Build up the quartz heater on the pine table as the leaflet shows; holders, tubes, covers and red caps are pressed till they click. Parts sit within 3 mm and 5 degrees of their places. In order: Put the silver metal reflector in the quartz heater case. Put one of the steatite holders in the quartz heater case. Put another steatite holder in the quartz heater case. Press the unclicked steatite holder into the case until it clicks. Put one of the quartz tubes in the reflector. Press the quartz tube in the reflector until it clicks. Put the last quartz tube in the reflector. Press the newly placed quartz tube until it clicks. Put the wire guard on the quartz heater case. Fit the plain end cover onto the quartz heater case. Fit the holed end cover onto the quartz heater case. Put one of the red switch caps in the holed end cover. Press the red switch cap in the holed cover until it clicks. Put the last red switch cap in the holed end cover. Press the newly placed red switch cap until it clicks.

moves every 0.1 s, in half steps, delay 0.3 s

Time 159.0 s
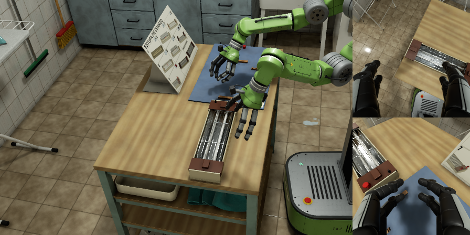C541 R518784650445575464445500584030t518477646i518523647m482523647r482477646e627719663 L528744521456590496487499599126t518574647i518426647m482426647r482574647e619720553

R522506608502520501500t500501500m500499500
R526508607501520502500r500501500
R531508606501520502500
R538508604501518502500
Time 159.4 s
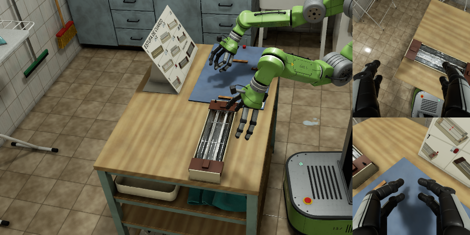C541 R520785673440575472458500591028t518478646i518522647m482523646r482478647e628720667 L528744521456590496487499599126t518574647i518426647m482426647r482574647e619720553

R542506603501518502500
R547506600501520502500
R551506599499520504500
R557506595499518504500
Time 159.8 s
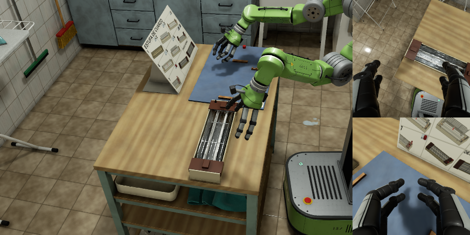C541 R525787694436574480469499595027t518479646i518522647m482522646r482478647e630721669 L528744521456590496487499599126t518574647i518426647m482426647r482574647e619720553

R562506592501518504500
R567506589501518504500
R571506586499516504500
R574506583499516504500
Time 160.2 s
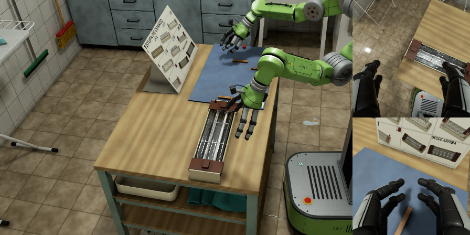C541 R535788715432572488482499598027t518479646i518522647m482522646r482479647e633722673 L528744521456590496487499599126t518574647i518426647m482426647r482574647e619720553

R575506581499516504500
R562512567499514504500
R542522543499508502500
R523524521500504500500
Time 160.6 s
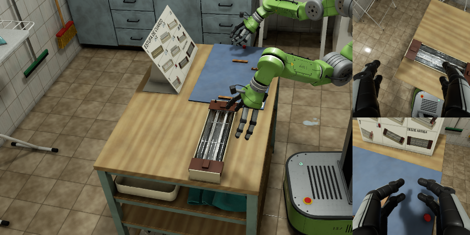C541 R550790734428570496494500600027t518479646i518522647m482522646r482479647e636723676 L528744521456590496487499599126t518574647i518426647m482426647r482574647e619720553

hold
R502502501
hold
hold
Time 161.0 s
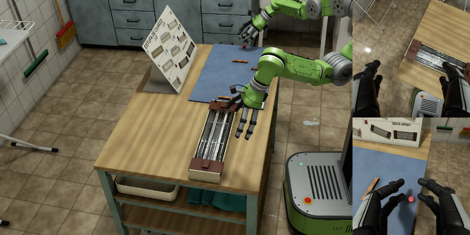C541 R560793745427568499500501600027t518479646i518522647m482522646r482479647e637725680 L528744521456590496487499599126t518574647i518426647m482426647r482574647e619720553

hold
hold
R501500498
hold
hold
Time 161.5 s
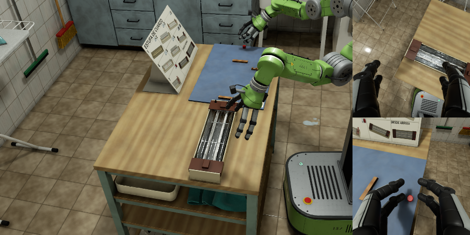C541 R560794745427568500501501600027t518479646i518522647m482522646r482479647e637725680 L528744521456590496487499599126t518574647i518426647m482426647r482574647e619720553

R502498499
hold
R502500499e499488502 Le506490502
R501516496
R500532492502502501500
R502538494
R501534496t500502500i500496499m500498500r500503500
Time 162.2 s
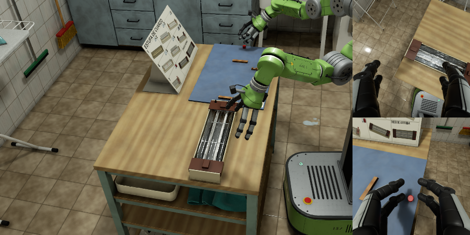C541 R560795744427568500500501600027t518479646i518522647m482522646r482479647e637724680 L528744521456590496487499599126t518574647i518426647m482426647r482574647e619719553

R502524499t500504500i500494499m500496500r500505500
R502514501t500504500i500494500m500496500
Rt500504500i500495500m500496500r500505500
Rt500504500i500496500m500496500r500505500
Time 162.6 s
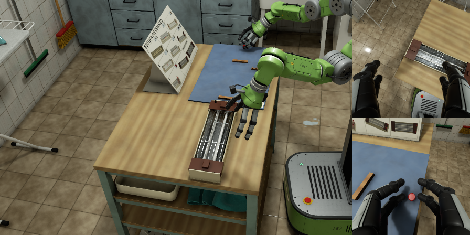C541 R559802743427568501501500600024t518480646i518520647m482521646r482480647e637726680 L528744521456590496487499599126t518574647i518426647m482426647r482574647e619719553

R502498499t500504500i500496500m500496500
R502500499t500503500i500498500m500499500r500501500
Rt500502499i500496498m500496498r500505498
Rt500504498i500492496m500491496r500510496
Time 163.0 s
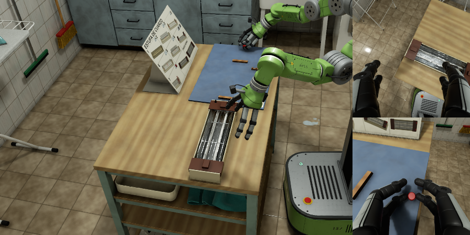C541 R560804744427568501501500600013t518485646i518514646m482517647r482485647e636727681 L528744521456590496487499599126t518574647i518426647m482426647r482574647e619719553

Rt500506497i500489495m500487495r500514494
hold
R500494500
R500474500t500499500i500501501m500492497r500508497
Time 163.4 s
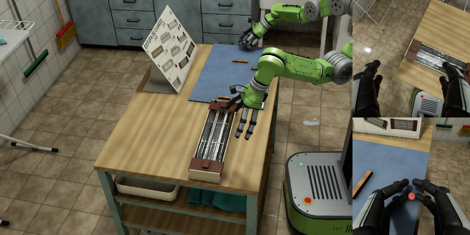C541 R560804744427568501501500600003t518489645i518508644m482516646r482486646e636727681 L528744521456590496487499599126t518574647i518426647m482426647r482574647e619719553

R495452495t500496501i500505502m500496499r500504499
R476442475499498502500i500505502
R452442456499496502500t500501500i500499500m500492497r500508497
R434460438500494500500t500505498i500494497m500487495r500513494
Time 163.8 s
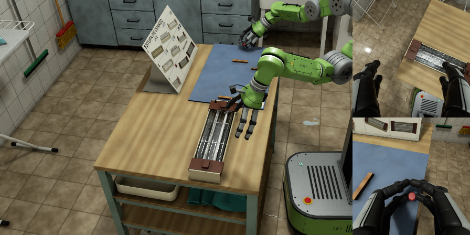C541 R559799743427568501501500600000t518490644i518506643m482516646r482486646e637725679 L528744521456590495487499599126t518574647i518426647m482426647r482574647e619719553

R422480429500494500500i500493497
R420492422499494502500t500503499r500512495
R423492420499494502500t500499501i500501501m500492498r500508498
R427492419499494502500t500496502i500505502m500496499r500503499
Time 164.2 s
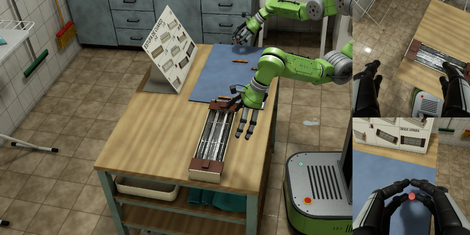C541 R548791733427568499499499600000t518491644i518505643m482516646r482487646e637723675 L528744521456590495487499599126t518574647i518426647m482426647r482574647e619719553

R430492416499492502500i500505502
R435492411498492501500t500501500i500499500m500491497r500508497
R438492408498494499500t500505498i500494497m500487495r500513495
R443494405500494500500i500493497
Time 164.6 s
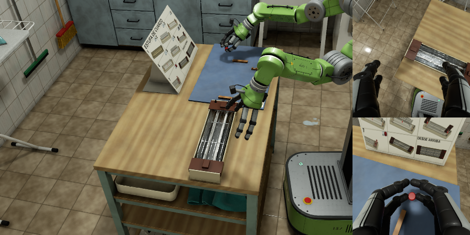C541 R531789716427568496495499600002t518489645i518507644m482516646r482486646e634722672 L528744521456590495487499599126t518574647i518426647m482426647r482574647e619719553

R448494403499494502500
R458492399499492502500t500499500i500501500m500492497r500508497
R465490395499492502500t500496501i500505502m500497499r500504499
R474492393499494502500
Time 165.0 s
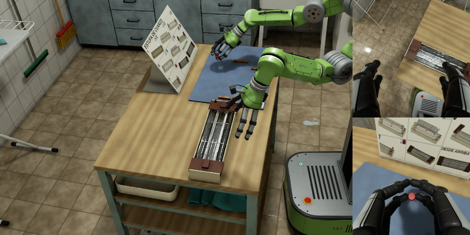C541 R517788694427568492489500599000t518491644i518504643m482515646r482486646e629721668 L528744521456590495487499599126t518574647i518426647m482426647r482574647e620719553

R482492391498494499500t500501500i500499500m500492497r500509497
R491492390498494499500t500505498i500494497m500487495r500513494
R495492391499492502500i500493497
R500494388500492500500r500512495
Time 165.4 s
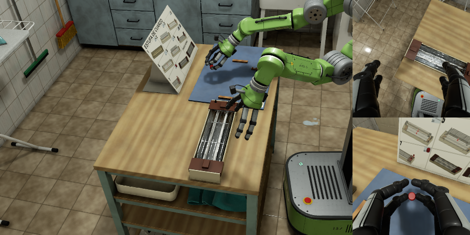C541 R511787673427568490485500599004t518488645i518508644m482516646r482486646e628720665 L528744521456590496487499599126t518574647i518426647m482426647r482574647e620719553

R504492389498494499500t500499500i500501500m500492497r500508497
R508494390498494499500t500496502i500505502m500496499r500503499e502504480 Le498498499
R508492390499492502500
R508492390t500501500i500499500m500491497r500508497
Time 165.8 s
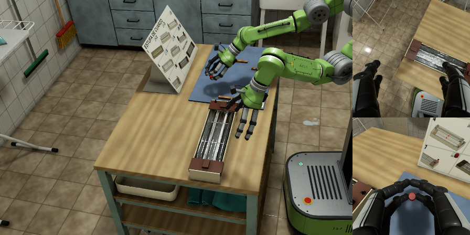C541 R510785646428568486481500598000t518491644i518505643m482516646r482487646e628718659 L528744520456590496487499599126t518574647i518426647m482426647r482574647e620719553

R508496396498494499500t500505498i500494497m500487495r500513495
R509510424i500493497
R507520454498496499500
R503516480t500499500i500501501m500492497r500508497
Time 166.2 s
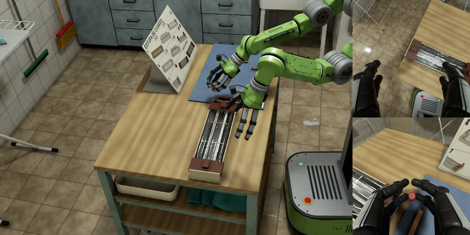C541 R511784626428568484477499597002t518489645i518507644m482516646r482486646e628719656 L528744520456590496487499599126t518574647i518426647m482426647r482574647e620719553

Rt500496501i500505502m500496499r500503499
Ri500505502
Rt500501500i500499500m500492497r500508497
Rt500505498i500494497m500487495r500513495
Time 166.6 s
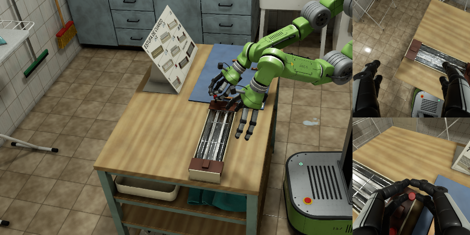C541 R512787617429568482475500597000t518491644i518505643m482516646r482487646e625720653 L528744520456590496487499599126t518574647i518426647m482426647r482574647e620719553

Ri500493497
hold
R503498503t500499501i500501501m500492498r500508497
Rt500496502i500505502m500497499r500504499
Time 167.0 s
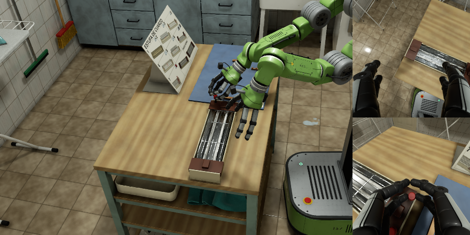C541 R512787617429568481475501597000t518491644i518505643m482516646r482486646e625720653 L528744520456590496487499599126t518574647i518426647m482426647r482574647e620719553

Ri500505502
Rt500500499i500499500m500491497r500508497
Rt500505498i500494497m500487495r500513495
R501504498502500501500i500493497
R500510494t500503499
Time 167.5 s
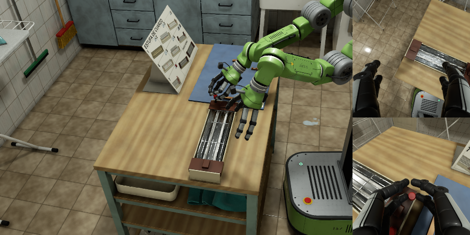C541 R512787617429568481475501597004t518488645i518508644m482516646r482486646e626720653 L528744520456590496487499599126t518574647i518426647m482426647r482574647e620719553

R500512494502500501500t500499500i500501500m500492497r500508497
R501508496t500496502i500505502m500496499r500503499
R504510501
R504512501t500501500i500499500m500492497r500508497
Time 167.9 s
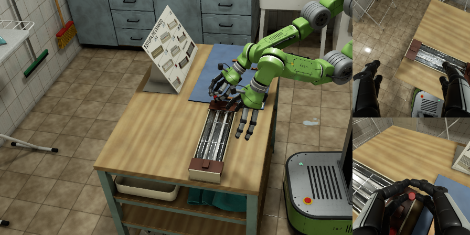C541 R512789616429568482475500597000t518491644i518505643m482516646r482487646e625720652 L528744520456590496487499599126t518574647i518426647m482426647r482574647e620719553

R502510501t500505497i500493497m500487495r500513494
Ri500493497
Rr500512495
Rt500499501i500501501m500492498r500508498
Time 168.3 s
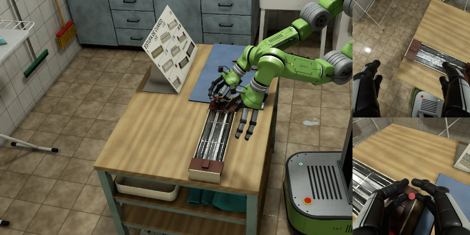C541 R512791616429568482475499597004t518488646i518508644m482516646r482486646e624721652 L528744520456590496487499599126t518574647i518426647m482426647r482574647e620719553

Rt500496502i500505502m500496499r500503499
Ri500505502
Rt500499501i500502501m500494498r500506498
Rt500498501i500503501m500496499r500503499
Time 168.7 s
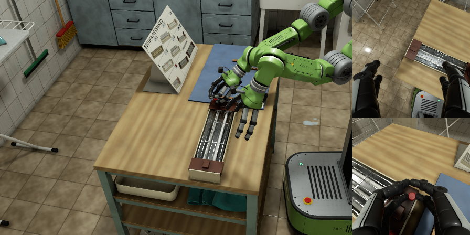C541 R512792616429568482475499597000t518490644i518505643m482516646r482487646e624721652 L528744520456590496487499599126t518574647i518426647m482426647r482574647e620719553

Rt500495501i500508502m500501500r500498500
Rt500492501i500511502m500504500r500494500
Rt500493501i500510502r500494501
Rm500504500
Ri500503500m500502500
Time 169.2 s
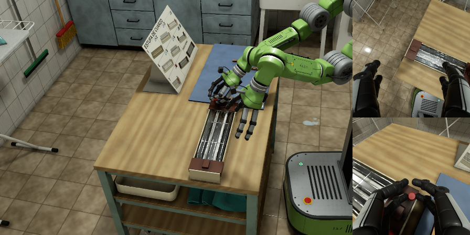C541 R512792616429568482475499597011t518485646i518512646m482517646r482485646e624722652 L528744520456590496487499599126t518574647i518426647m482426647r482574647e620719553

Rr500499500
hold
hold
hold
R501496502
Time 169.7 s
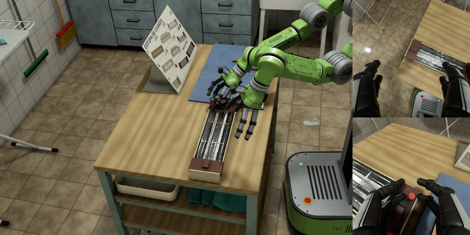C541 R512792616429568482475499597025t518480647i518520647m482521646r482480647e624722652 L528744520456590496487499599126t518574647i518426647m482426647r482574647e620719553

hold
R501494502
R502490501
R501480502
R503474503t500504500i500497500m500498500r500503500
R503478503t500506500i500495500m500496500r500505500
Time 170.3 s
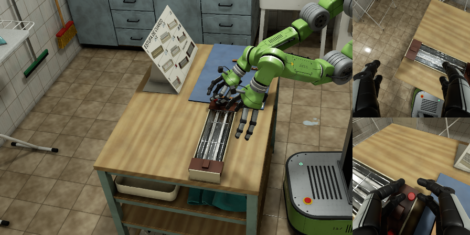C541 R512791616429568482475499597025t518480647i518520647m482521646r482480647e624721652 L528744520456590496487499599126t518574647i518426647m482426647r482574647e620719553

R504488501r500505500
R502492501t500506500i500495500m500496500r500505500
Rt500506500i500495500m500496500r500505500
R501500502t500506500i500495500m500496500r500505500
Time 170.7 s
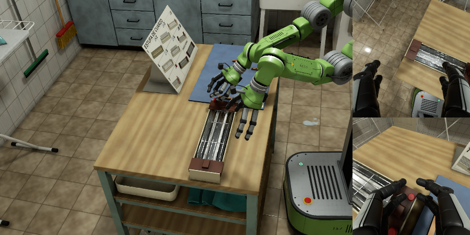C541 R512787616429568482475499597016t518485647i518517647m482518646r482483647e626720653 L528744520456590496487499599126t518574647i518426647m482426647r482574647e620719553

Rt500506500i500495500m500496500r500506500
R502502501t500506500i500495500m500496500r500506500
R502502501i500495500m500496500r500506500
R504504501i500495500m500496501r500505500
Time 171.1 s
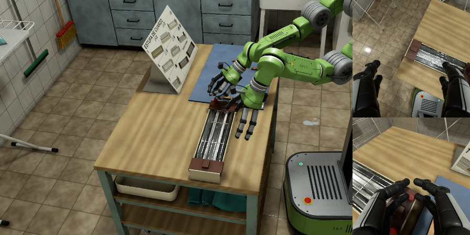C541 R512787616429568482475499597005t518491647i518512647m482514646r482488647e626720653 L528744520456590496487499599126t518574647i518426647m482426647r482574647e620719553

R501504502i500495499m500496500
R502502501i500495499m500495500
Rt500503499m500497499r500503499
Rt500505498i500494498m500495498r500506498
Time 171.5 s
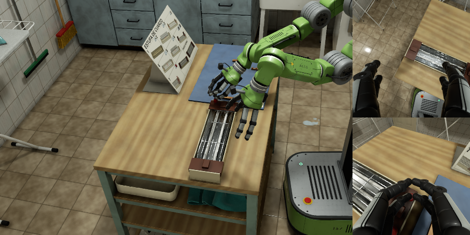C541 R512788616429568482475499597000t518495647i518508647m482510647r482494647e625720652 L528744520456590496487499599126t518574647i518426647m482426647r482574647e620719553

Rt500504498m500496498r500505498
hold
hold
Rt500504498i500494497r500505498
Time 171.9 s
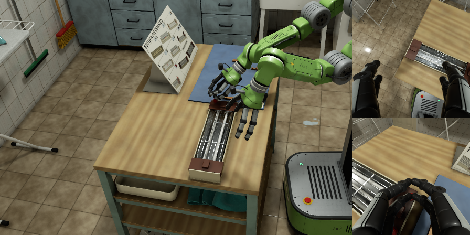C541 R512788616429568482475499597000t518495647i518507647m482508647r482495647e625720652 L528744520456590496487499599126t518574647i518426647m482426647r482574647e620719553

hold
Rm500495498
hold
Rr500506498
hold
Rt500503498
Ri500495498r500505497
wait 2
R504500501
R504502501
R504504499m500496498
R504508499t500503498
R504512501498500499500r500504498
R506520502
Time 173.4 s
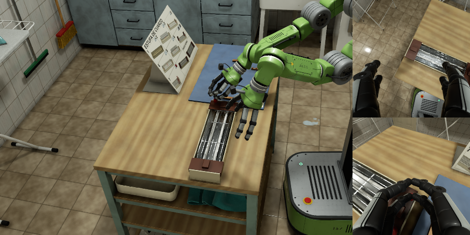C541 R512788616429568482475499597000t518495647i518507647m482508647r482496647e625720652 L528744520456590496487499599126t518574647i518426647m482426647r482574647e620719553

R508526502
R510532503
R510534503i500496498
hold
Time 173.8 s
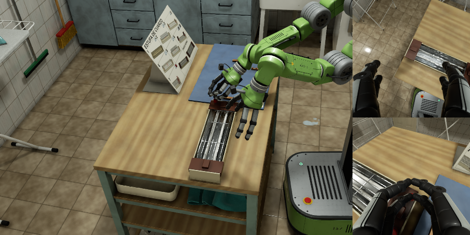C541 R512788616428567482475500597000t518494646i518507647m482509646r482497646e625721652 L528744520456590496487499599126t518574647i518426647m482426647r482574647e620719553

hold
R508518502
R508502502t500502499m500495499
R508480502t500496500i500503500m500501500r500496501
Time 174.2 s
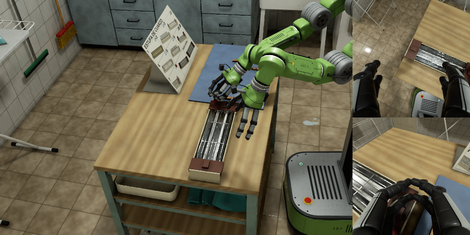C541 R512788616428566481475500597000t518494646i518507647m482510646r482497645e625721652 L529744521456590496487499599126t518574647i518426647m482426647r482574647e619719553

R512456503t500484501i500515501m500512501r500484501
R523430506t500477500i500523500m500519500r500476500
R539422511i500520500m500518500r500478500
R546418513m500511500r500487500
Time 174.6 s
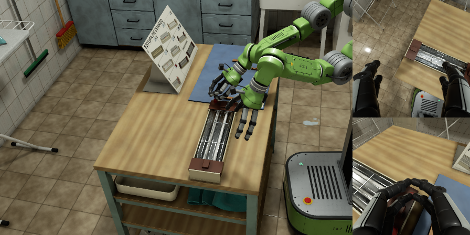C541 R513786616429568482475500597000t518492646i518508646m482510646r482495646e627719653 L528744520456590496487499599126t518574647i518426647m482426647r482574647e619719553

R546422513t500497500i500504500
R537438510
R527458508t500501500
R513476504
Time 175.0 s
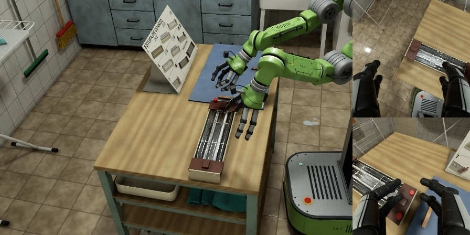C541 R519772618429568482475500597041t518471646i518528647m482527646r482473647e635715656 L528744520456590496487498599126t518574647i518426647m482426647r482574647e620719553

Ri500499500
Rt500501500m500499500
hold
hold
